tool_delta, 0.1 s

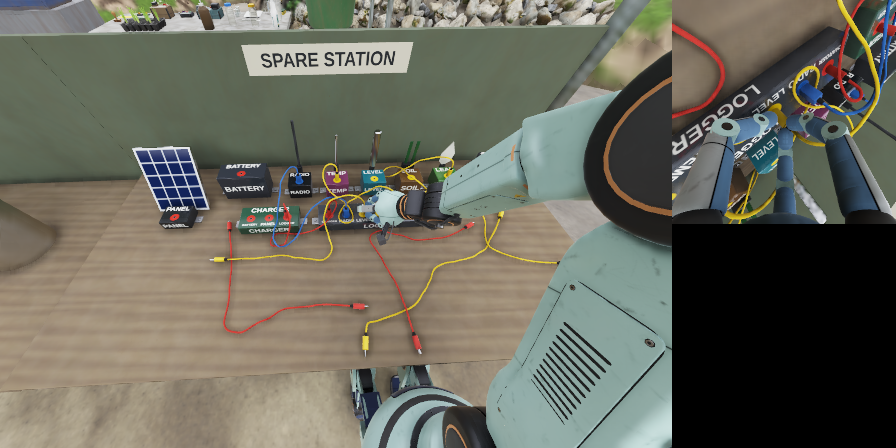R 90 516 423, -50 69 52, -46 -72 52, 10, tips 0 -18 146, 9 7 145, -8 7 144. Base. Head -3 54. Camera 581, 0 81 58, 100 0 0

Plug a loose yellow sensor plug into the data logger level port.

R500505500501500500490t500500500i489499495m510499495 B500500500 E500499
